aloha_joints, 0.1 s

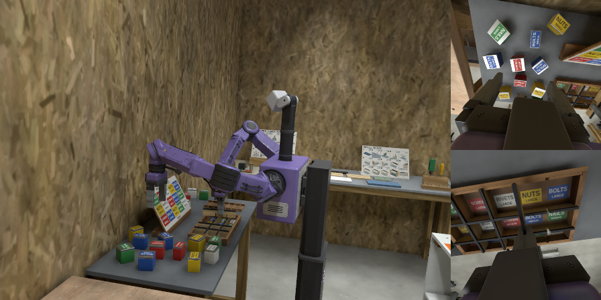R joints 128 8 59 115 -39 -68 95, 342 21 82, -3 -2 -100, 16 -99 1, 4. L joints 142 69 49 96 -32 -120 66, 480 413 220, 0 0 -100, 6 -100 0, 94. Torso joints 739. Base. Camera -260 1718 682, 33 -93 -16, -94 -34 5
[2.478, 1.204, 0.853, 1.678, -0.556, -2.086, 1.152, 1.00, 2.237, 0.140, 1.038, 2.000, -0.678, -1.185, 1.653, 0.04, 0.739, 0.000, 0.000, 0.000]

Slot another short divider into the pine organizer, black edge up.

[2.478, 1.204, 0.853, 1.678, -0.555, -2.086, 1.152, 1.00, 2.237, 0.112, 1.037, 1.986, -0.677, -1.158, 1.688, 0.00, 0.739, 0.000, 0.000, 0.000]
